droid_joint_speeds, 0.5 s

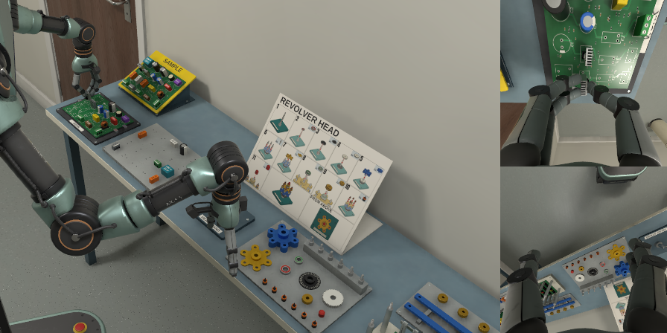R joints 21 21 93 21 -114 -89, 509 -357 244, 0 0 -100, 0 100 0, 126, tips 0 -75 146, 12 74 147, -12 74 147. L joints -6 50 54 60 -65 -6, 297 642 46, -3 -2 -100, -90 -43 4, 5, tips 0 12 145, 12 -11 146, -12 -10 147. Torso joints 926. Base. Camera 229 -1244 1245, 27 72 -64, 95 -30 6

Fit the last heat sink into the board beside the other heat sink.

[0.00, 0.00, 0.00, 0.00, 0.00, 0.00, 0.00, 0.000, 0.000, 0.000, 0.000, 0.000, 0.000, 0.000, 0.000, 0.000, 0.00, 0.00, 0.01, -0.01, 0.00, 0.01, 1.00, 0.000, 0.000, 0.000, 0.000, 0.000, 0.000, 0.000, 0.000, 0.000, 0.000, 0.000, 0.000, 0.000]
